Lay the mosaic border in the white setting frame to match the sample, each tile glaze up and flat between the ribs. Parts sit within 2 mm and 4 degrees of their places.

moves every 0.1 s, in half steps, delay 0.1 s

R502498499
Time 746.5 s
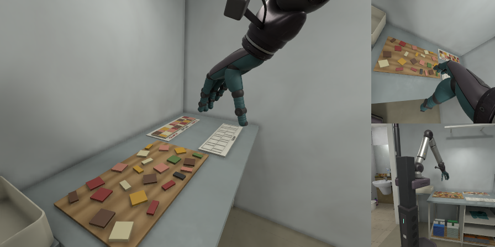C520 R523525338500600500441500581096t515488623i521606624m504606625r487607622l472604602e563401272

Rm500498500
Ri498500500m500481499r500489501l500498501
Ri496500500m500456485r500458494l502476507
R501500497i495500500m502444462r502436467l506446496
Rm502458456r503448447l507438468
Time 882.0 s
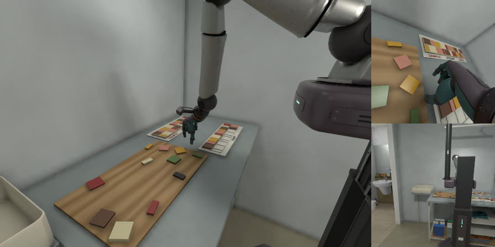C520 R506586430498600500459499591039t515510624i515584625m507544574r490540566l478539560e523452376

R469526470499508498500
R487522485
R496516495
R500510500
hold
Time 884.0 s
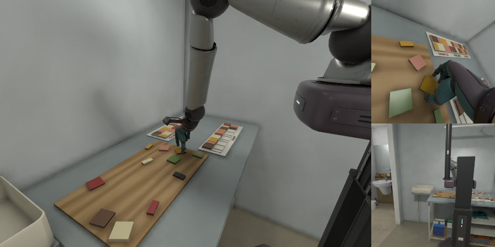C520 R499594424500600500464500593035t515512624i515580625m507544574r490540566l478539560e517463363

Ri500495500
Rt500504500i500495500
Rt500504500i500495500
Rt500499500i500499500
Rt500504499i500495499r500500499l500500499
Rt500509499i501491499m500500497r500500497l501500497
Rt501512498i502489498
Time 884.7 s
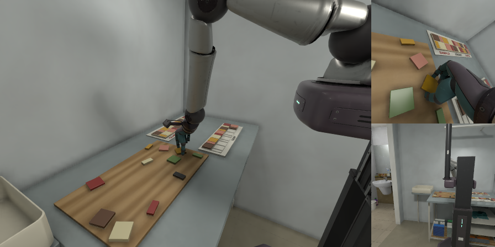C520 R499596424500600500464500593029t515516624i515575625m507544574r490540566l478539560e516464363

R503496501m500500497r500500497l501501497
R503484501t501513498i501488497m500500497r500500497l501501497
R508470506i501488498m500500497r500500497
R529454524503492501500m500500497r500500497l500500498
R555448545504484501500i501488498m500500497r500500497l500500498
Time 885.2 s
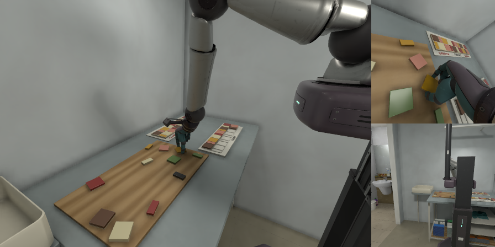C520 R499594424500600500464500593026t515517624i515573625m507544569r490540561l479540555e517462363

R579450567505478503500
R592460577505476503500m500500497r500501498l500501498
R600470581503474503500
R601478583503474503500
R604484586504474505500m500501498r499501499l500501499e591488630
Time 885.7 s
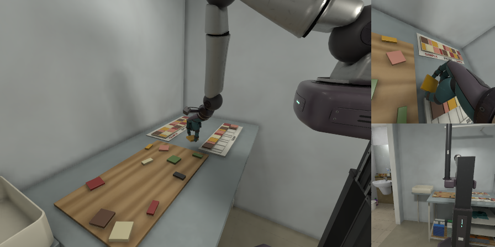C520 R515584438499600504450496587026t515517624i515573625m507544565r490540558l479540552e528450388

R606490586504474505500
R606492586504474505500
R604494586504474505500r500501499
R604498586504474505500
R606502586504474505500e599524579
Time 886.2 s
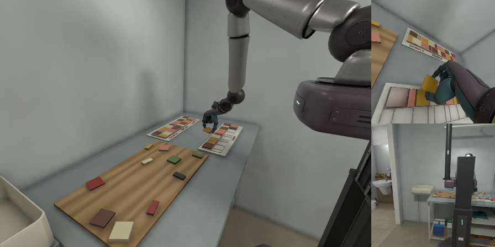C520 R538582458495600506434492575027t515517624i515573625m507545563r490541557l478541552e550448415

R606506586504474505500
R605510584504474505500
R603512584504474505500
R600516581503474503500
R590522570503476503500
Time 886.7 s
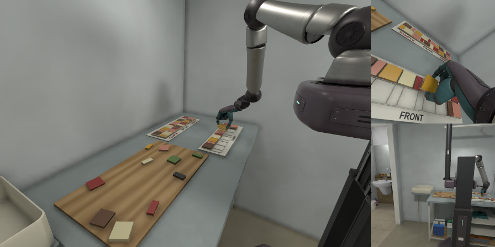C520 R561583478489599507421487560027t515517624i515573625m507545563r490542556l478541551e571455431

R575524558503480503500
R555526541503486503500
R536524528503492501500
R519520515501496502500
R511514507
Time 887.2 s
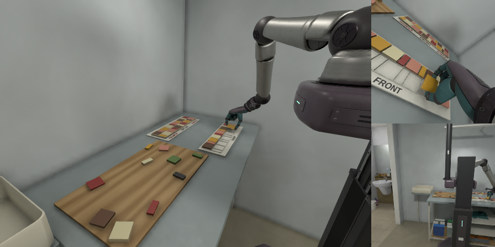C520 R576589490486599507413484548027t515517624i515573625m507545563r490542556l478541551e584468438

hold
R502502499502500499500
hold
hold
hold
hold
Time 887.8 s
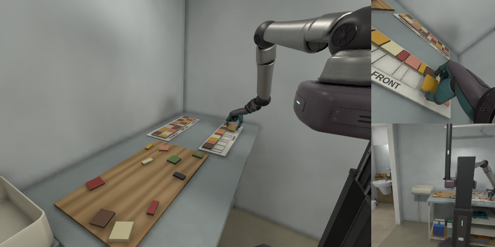C520 R577591492486599508413484547027t515517624i515573625m507545563r490542556l478541551e585471438

hold
R498498494
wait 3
R501504496500498500500
R501508496
R501510496
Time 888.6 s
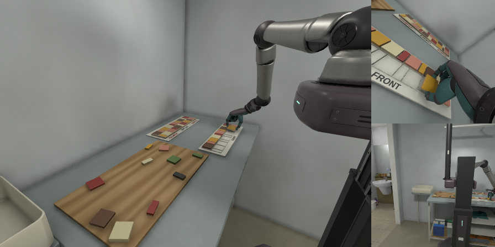C520 R577592491486599508413484547027t515517624i515573625m507545563r490542556l478541551e585471438

R499508496
hold
R501502497
R501500497
hold
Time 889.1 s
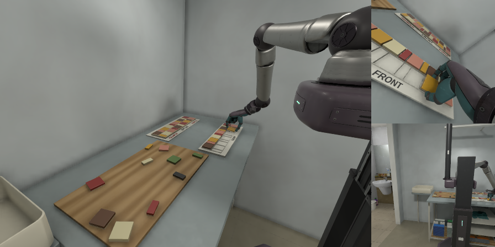C520 R577594491486599507413484546027t515517624i515573625m507545563r490542556l478541551e585473439

hold
R501500497t500509499i501491499r500501499
R501502497t500503500i500497500r500501500
Rt500499500i500501500r500499500
Rt500497500i500503500r500499500
R501500497t500495500i500505500
R501496497t500492500i500511500m500499505r500500503l500499501
